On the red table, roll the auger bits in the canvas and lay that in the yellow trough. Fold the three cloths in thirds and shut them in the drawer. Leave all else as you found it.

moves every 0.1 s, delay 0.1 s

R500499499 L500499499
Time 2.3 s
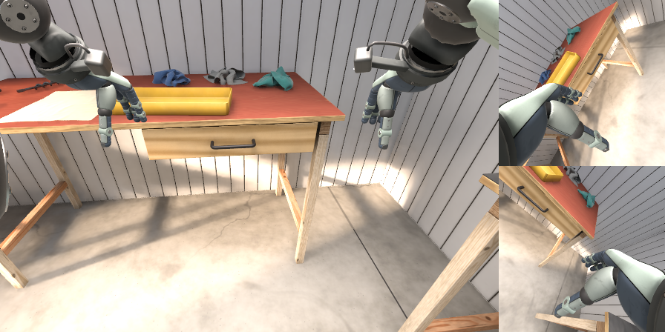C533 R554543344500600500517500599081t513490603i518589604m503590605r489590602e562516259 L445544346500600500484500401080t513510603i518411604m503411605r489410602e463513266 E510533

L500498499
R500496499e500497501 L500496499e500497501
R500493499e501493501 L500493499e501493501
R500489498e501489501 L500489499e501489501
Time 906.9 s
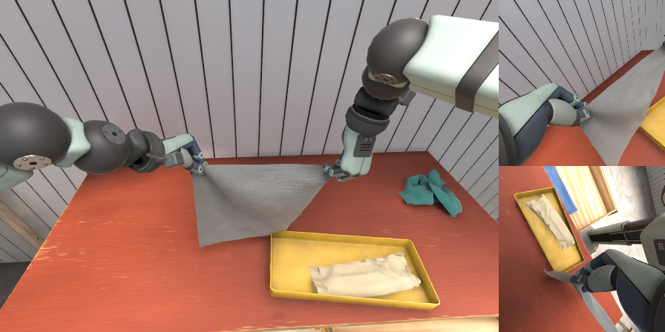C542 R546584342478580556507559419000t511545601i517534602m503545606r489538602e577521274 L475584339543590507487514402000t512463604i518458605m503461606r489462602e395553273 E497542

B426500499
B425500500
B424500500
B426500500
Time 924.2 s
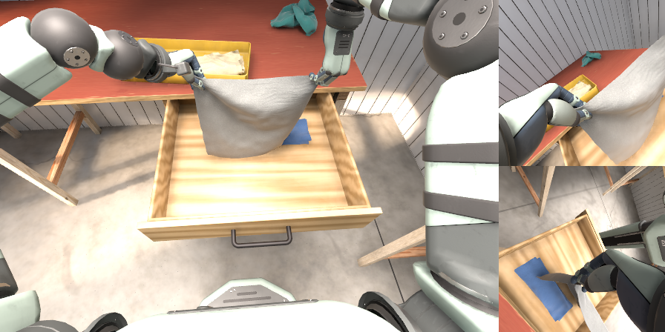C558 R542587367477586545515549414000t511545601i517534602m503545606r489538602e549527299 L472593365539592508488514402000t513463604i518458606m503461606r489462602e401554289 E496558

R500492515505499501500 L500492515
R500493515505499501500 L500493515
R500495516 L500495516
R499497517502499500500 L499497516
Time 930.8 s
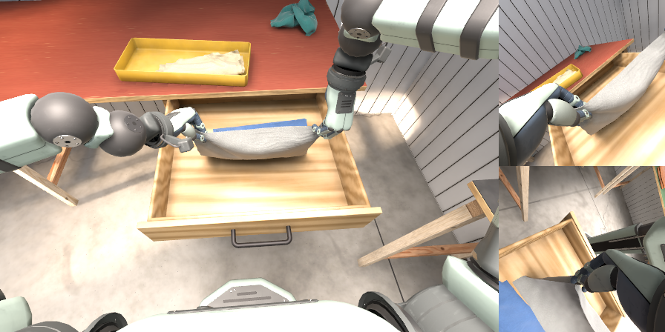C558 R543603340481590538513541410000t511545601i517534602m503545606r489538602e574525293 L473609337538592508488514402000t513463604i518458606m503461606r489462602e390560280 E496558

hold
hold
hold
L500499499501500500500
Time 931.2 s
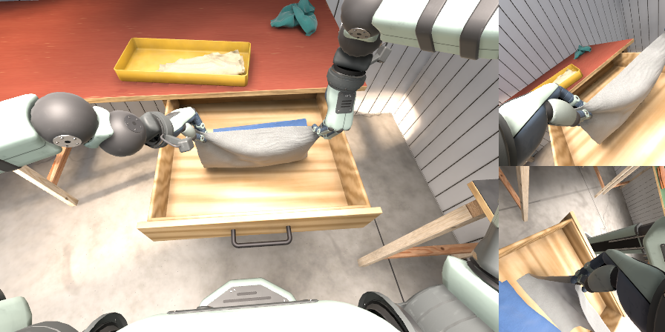C558 R543603340481590538513541410000t511545601i517534602m503545606r489538602e574525293 L473609337538592508488514402000t513463604i518458606m503461606r489462602e390560280 E496558

hold
hold
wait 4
R500503500 L500503500e500507502
R500506502 L500506502
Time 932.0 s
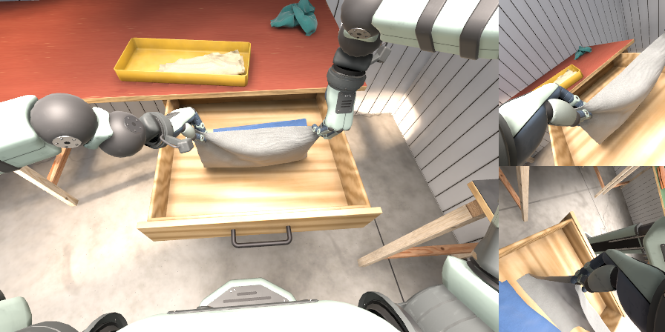C558 R543603340481590538513541410000t511545601i517534602m503545606r489538602e574525293 L473609337539592509488514402000t513463604i518458606m503461606r489462602e390561280 E496558

R500510505 L500509505
R500513506 L501511506
R500514507 L500513506
R500514507 L500513506
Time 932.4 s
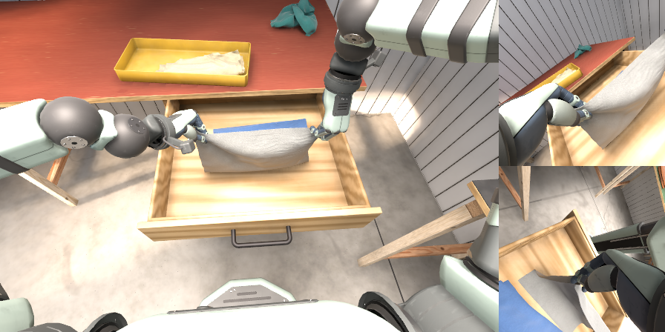C558 R543608343481590538513541410000t511545601i517534602m503545606r489538602e573528296 L473613339539592509488514402000t513463604i518458606m503461606r489462602e390564281 E496558

R500513506 L500513506
R500513506 L500513507500499499500
R500513506 L501513507
R500514506 L500513506500500500500
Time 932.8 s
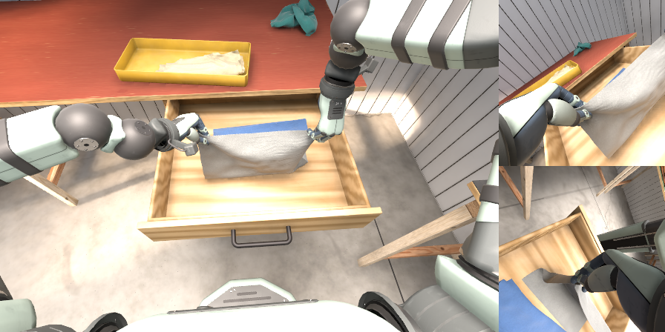C558 R543614346481591538513541410000t511545601i517534602m503545606r489538602e571531300 L473619342539592509489514402000t513463604i518458606m503461606r489462602e391568282 E496558

R500514506 L500513506
R500514506 L500513507
R500513507 L500513507
R500513507 L500513506
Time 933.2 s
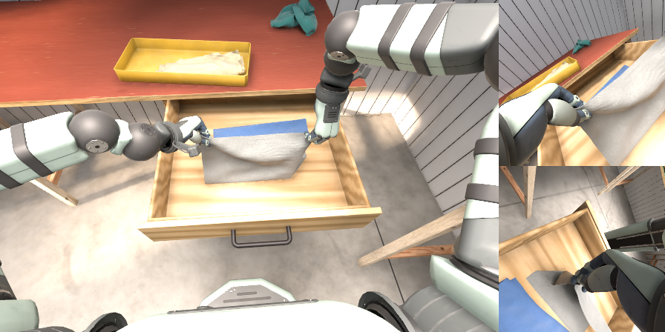C558 R542620349481591538513541410000t511545601i517534602m503545606r489538602e570535303 L473625345539592509488514402000t513463604i518458606m503461606r489462602e392571283 E496558

R500513507 L500512507
R499513508 L500512508
R499512509501500500500 L500511509
R500510510 L500511510
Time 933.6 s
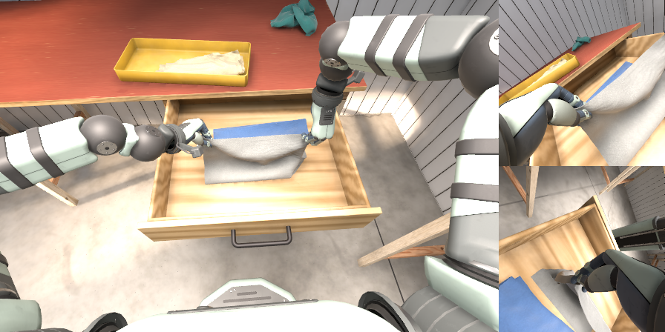C558 R542626353481590538513541410000t511545601i517534602m503545606r489538602e567540306 L472630349539592509488514402000t513463604i518458606m503461606r489462602e393574284 E496558

R500509511501500501500 L500510510
R499509511501500501500 L500509511501500501500e506510505
R500509511 L500508511
R500509511502500500500 L499508511500499502500
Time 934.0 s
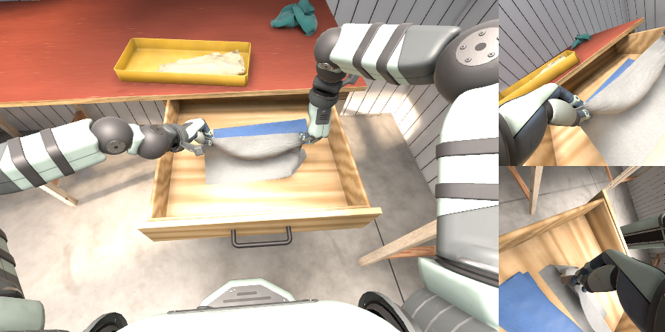C558 R542630358480590539513542410000t511545601i517534602m503545606r489538602e564544308 L472635354538592509488515402000t513463604i518458606m503461606r489462602e395577286 E496558

R499509512 L499508512
R499509512 L500508512
R499509512501500500500 L500509512501500501500
R500509511 L500509511
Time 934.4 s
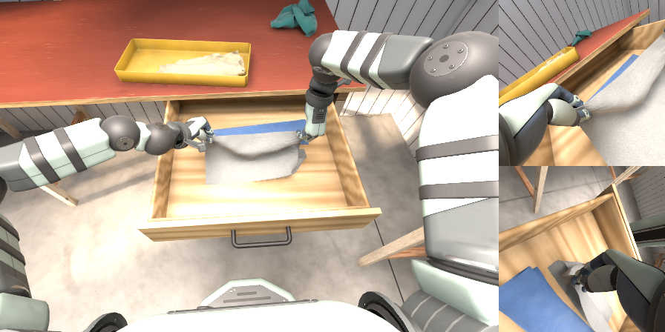C558 R542634363480589540513543411000t511545601i517534602m503545606r489538602e559549311 L472639359537593509489514402000t513463604i518458606m503461606r489462602e398579289 E496558

R500508511502500500500 L500508511500500501500
R500508511 L500508511500500502500
R499509511 L500508512
R500509512501500501500 L500508512
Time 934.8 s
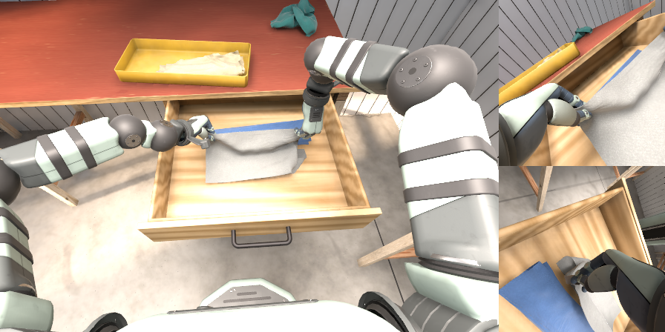C558 R541638369480589542513545412000t511545601i517534602m503545606r489538602e555554312 L471643364535593509488514402000t513463604i518458606m503461606r489462602e401580291 E496558

R499509512502500501500 L500508512500499501500
R500508511 L500508511
R499507510 L500508510501500501500
R500507509501500500500 L499507509501500501500
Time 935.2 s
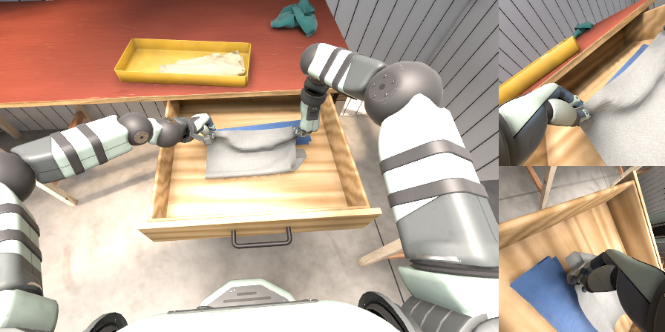C558 R541642374480588543513546412000t511545601i517534602m503545606r489538602e550561314 L471647369534594510489514402000t513463604i518458606m503461606r489462602e404582293 E496558

R500506506 L500505507
R500503503 L500503505500500501500
R500501501
hold
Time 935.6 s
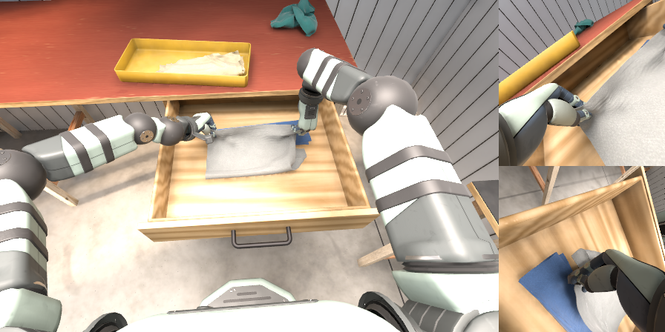C558 R541644377480588544513547412000t511545601i517534602m503545606r489538602e548565314 L471649372533594510489514402000t513463604i518458605m503461606r489462602e406583295 E496558

hold
hold
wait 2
R502499498
hold
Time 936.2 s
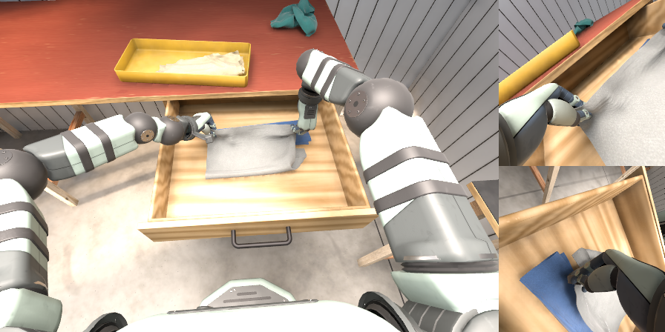C558 R541644378480588544513547412000t511545601i517534602m503545606r489538602e548566314 L471649372533594510489514402000t513463604i518458605m503461606r489462602e406583295 E496558

L501499499
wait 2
R501499497
R501500495 L501500498
R502502493 L502501496
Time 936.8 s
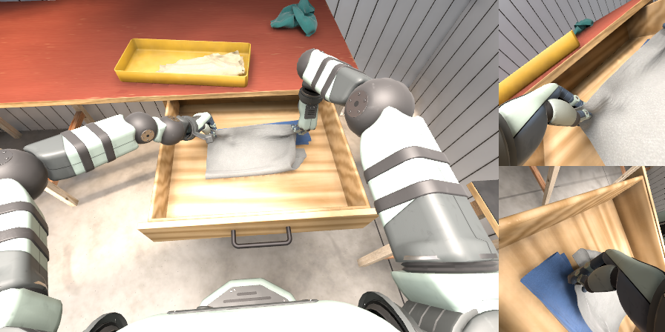C558 R541644377480588544513547412000t511545601i517534602m503545606r489538602e548565314 L471649372533594510489515402000t513463604i518458605m503461606r489462602e407583295 E496558

R504504491 L503503494
R505505489 L503504493
R505505488 L503504492
R504505488 L503504491500500501500
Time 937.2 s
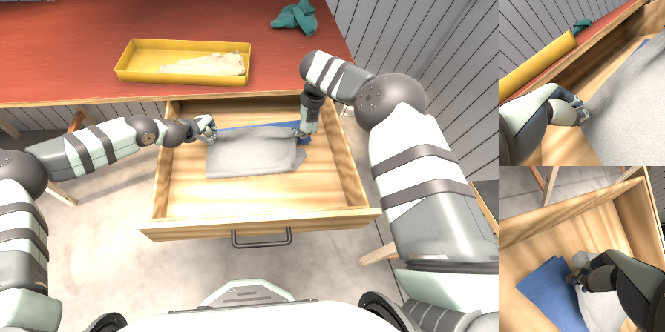C558 R543646374480588544513547413000t511545601i517534602m503545606r489538602e553562314 L472651370533594510489515402000t513463604i518458605m503461606r489462602e406584294 E496558

R504505487501501500500 L502503490e499505499
R503504487 L502503491e498506498
R502503487 L502502491501500501500
R501503487 L501502491
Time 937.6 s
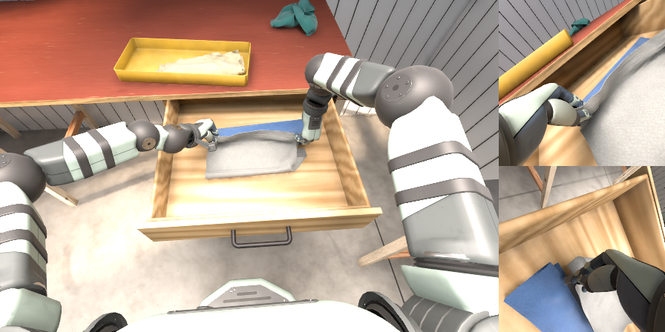C558 R544648370480587545512548413000t511545601i517534602m503545606r489538602e559559313 L473652367532594510488514402000t513463604i518458605m503461606r489462602e405584293 E496558

R501505487 L501502490501500501500
R501504487501500501500 L501502490501500501500
R502504487 L501502490501500501500
R502504487 L502502490501499501500
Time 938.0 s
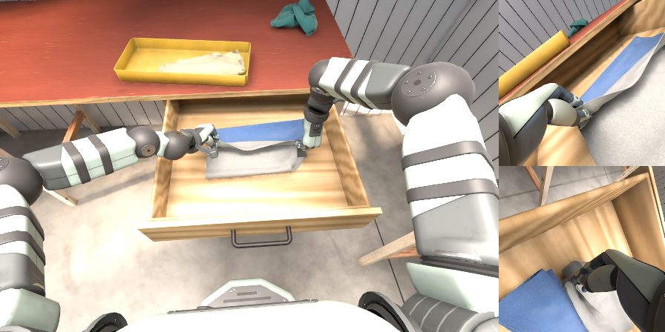C558 R544650365479587546512548413000t511545601i517534602m503545606r489538602e565558312 L473653363531594512488516402000t513463604i518458605m503461606r489462602e403585292 E496558

R501504487 L502502491502499501500
R501504487 L501502491
R501504488501500500500 L500502491501500501500
R502504488 L501502490501500501500
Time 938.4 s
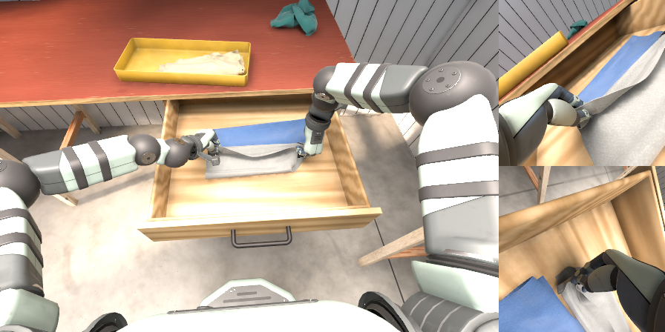C558 R544652360479587546512549413000t511545601i517534602m503545606r489538602e569557311 L474654360530595514489518402000t513463604i518458605m503461606r489462602e402586291 E496558

R502504487 L502502490501500501500
R501504487 L502502490501500501500
R501503488 L501502491501500501500
R501503488501500500500 L501502491501500501500
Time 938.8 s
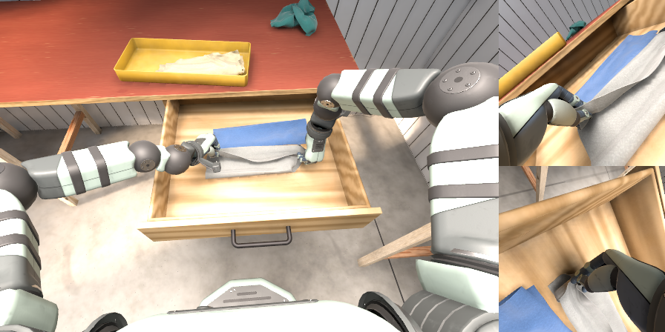C558 R545654355479586546512549414000t511545601i517534602m503545606r489538602e573557310 L474655356528595515488519402000t513463604i518458605m503461606r489462602e401586290 E496558

R501503488 L501502491501500501500
R501504489 L501502492501500501500
R501503492 L501501494501500501500
R501502494 L500500496
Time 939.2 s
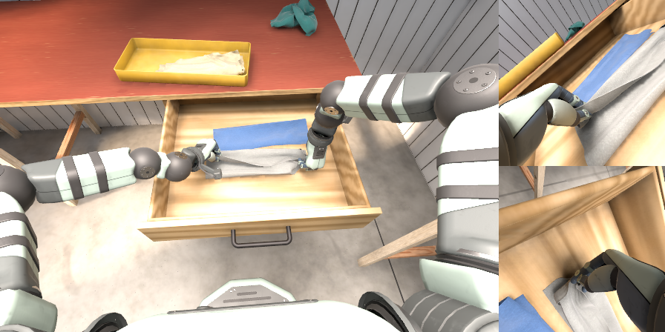C558 R545655351479586547512550414000t511545601i517534602m503545606r489538602e576557309 L475656353527595516488520403000t513463604i518458605m503461606r489462602e401587290 E496558

L500500497
hold
hold
hold
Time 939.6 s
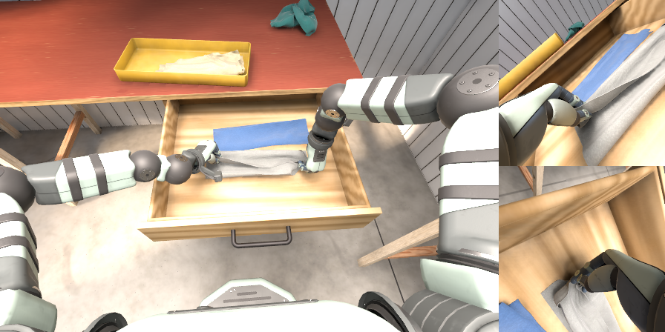C558 R545656350479586547512550414000t511545601i517534602m503545606r489538602e576557309 L475656352527595516488520403000t513463604i518458605m503461606r489462602e400587290 E496558

hold
hold
R499500499
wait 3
R501500498 L501500497502499501500
R501500496 L501500496
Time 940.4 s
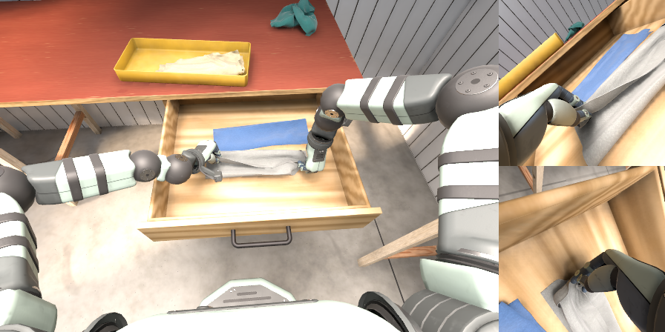C558 R545656350479586547512550414000t511545601i517534602m503545606r489538602e576557309 L475656352526595518489521403000t513463604i518458605m503461606r489462602e400587290 E496558

R501500495 L501501495502500502500
R501500496501499500500 L501501495502500502500
R501501495 L501501494502499502500e500505499
R501501495 L501500495502499501500e500507498
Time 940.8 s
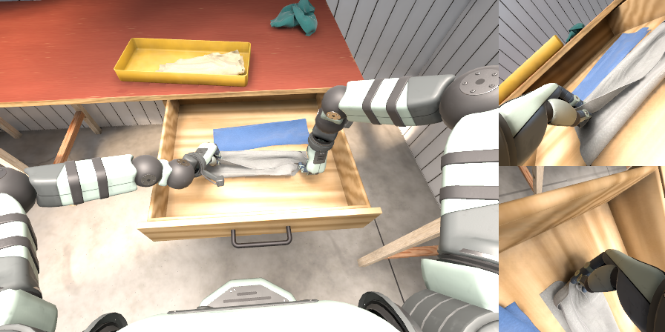C558 R546656349479585547513550415000t511545601i517534602m503545606r489538602e577557309 L475657351524595520489523403000t513463604i518458605m503461606r489462602e400588289 E496558

Le500504499
hold
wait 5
R500499498t506523484i498487492m502487493r500502500 L500500497t505467478i497521488m501510493r500498500
R501499497t503506495i500500499m501497496r500507500 L499500495499500501500t502487493i499504498m500495499r500492500
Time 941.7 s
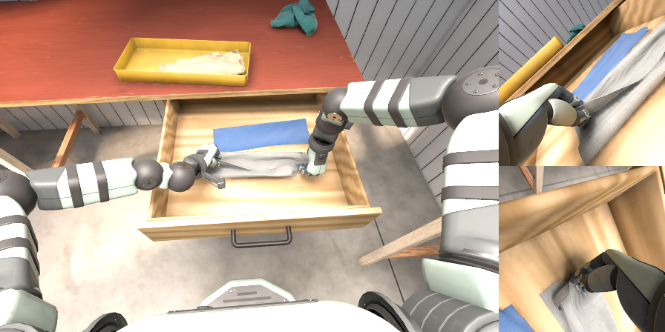C558 R546656348479585547513550415000t511545601i517534602m502545606r489538602e578557309 L475657350523595521489524404000t513463604i518458605m503461606r489461602e400589289 E496558

R501499496t502485503i501516503m501509499r499515501 L499500493498500501500t500513500i500485500m500478501r499477501
R501499496t502476504i502523503m502512499r500515500 L500499494497500500500t500525501i500479500m500478500r500476500
R500499496t502471506i500520503m502513500r501510500 L500499494497500500500t500528501i499480499m500482499
R500499496t503474504r501508499 L500499494t500518500i499486499m500489499r501491499
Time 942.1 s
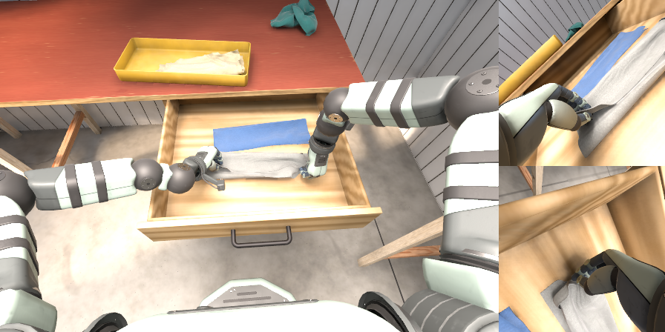C558 R546656347479585547513550415005t511533602i519549604m502554605r489552602e579556308 L475657348523596518489521403022t513477605i518443606m503441606r489440603e400588289 E496558

R500499496t501492501m501503500r500505500 L500499493498501501500t500506500i499494500m500495500
R501498497t499500500m500499500 L500500493497501501500t500501500i500498500
R501498497499500500500 L500499494497500500500
R501499496t500502500 L500500494498500500500
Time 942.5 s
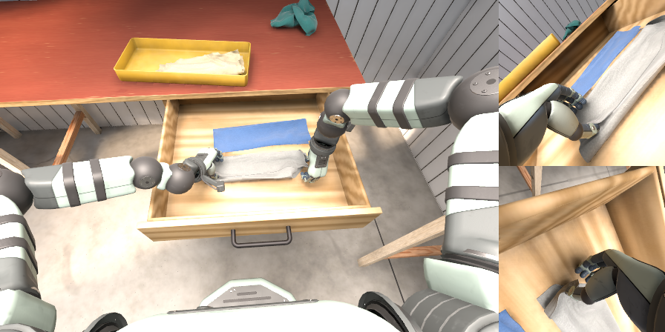C558 R546656346479586547513550415026t513519605i518557606m503558605r489558602e579556308 L475657345522596515488518402040t513487604i517434605m503434606r489434602e400587289 E496558

R500499496 L500500493498500500500
R500499497t500501500 L500500493498500501500
R500499498
Lt500499500
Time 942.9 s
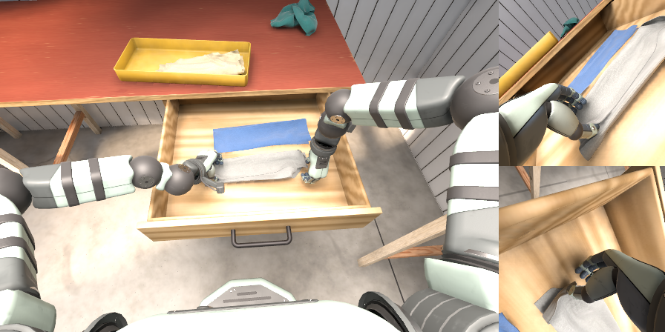C558 R546656345479586547513550414024t513521605i518557606m503558605r489558602e580556308 L475657343522597512488515402040t513487604i518434605m503434606r489434602e400587289 E496558

hold
L500499499
R501498499
R502494498 L500495497500500499500t500501500
R502489498 L499490495499500498500
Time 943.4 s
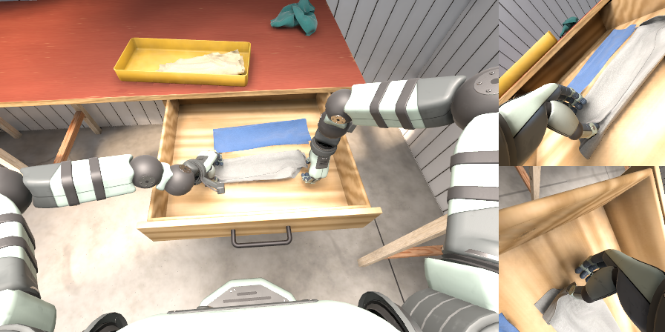C558 R547655345479586547513550414024t513521605i518557606m503558605r489558602e580555307 L475657342522597512488515402039t513486604i518434605m503434606r489434602e399586289 E496558

R503484497501501500500 L498483493499500497500
R504480497 L497480492500500497500
R504477497500500500500 L496479493500501497500
R504477498 L495478494501501497500
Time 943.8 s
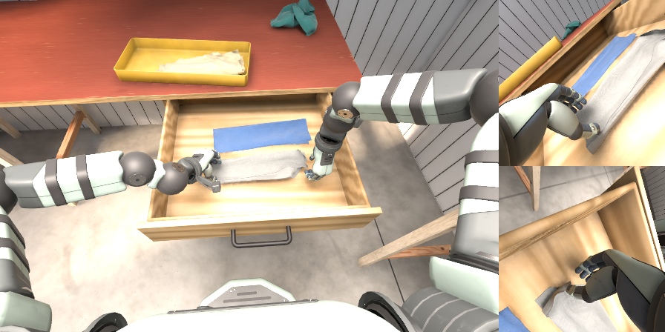C558 R548648344479586547512550414024t513521605i518557606m503558605r489558602e583550305 L474649340526596511488514402040t513487604i518434605m503434606r489434602e396582287 E496558

R504477498500498500500 L493478495502500497500e488494489
R505477497499498499500 L493478496502500496500
R505477498499498499500 L492478497502501496500
R504478498499498500500 L492478498502501496500
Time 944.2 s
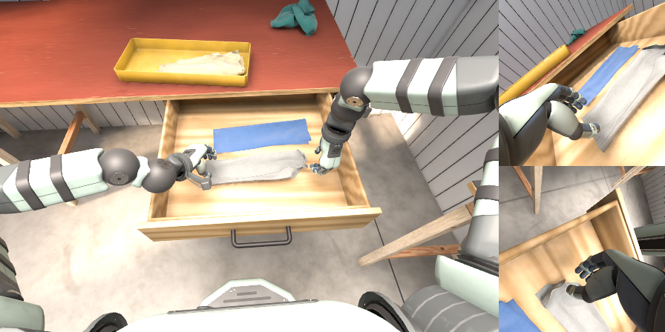C558 R550639343479586546514549414024t513521605i518557606m503558605r489558602e584545302 L471641339531594513488518402040t513487604i518434605m503434606r489434602e391580282 E496558

R504477498499498500500 L492478498502501497500
R505478498499498500500 L493479498503501497500
R505478498499498500500 L493479497503501497500
R505478497499498500500 L493479497503500496500
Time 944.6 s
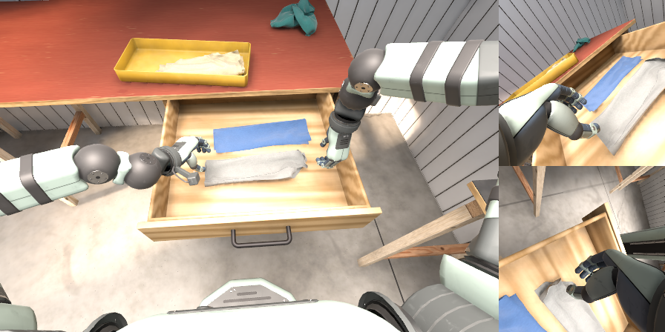C558 R552629343477587544517548414024t513521605i518557606m503558605r489558602e585539299 L468632338536592516488522403040t513487604i518434605m503434606r489434602e386576276 E496558

R504479497500498499500 L493480498502500497500
R504481498500498499500 L494481498502500497500
R503485499 L495486498501501498500
R502489499499499500500 L496490499501501498500
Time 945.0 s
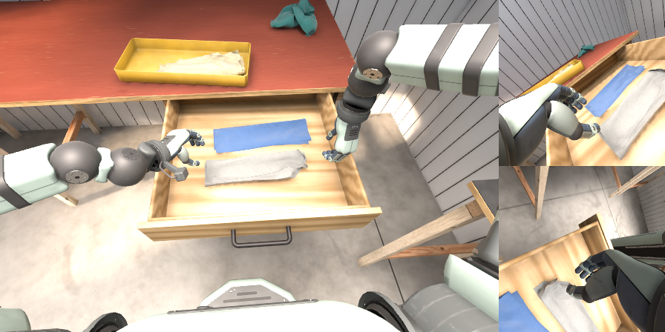C558 R553622342477587543519548414024t513521605i518557606m503558605r489558602e585535296 L466624338540590519489525404040t513487604i518434605m503434606r489434602e383573272 E496558

L499495499
R501498499 L500497499
hold
hold
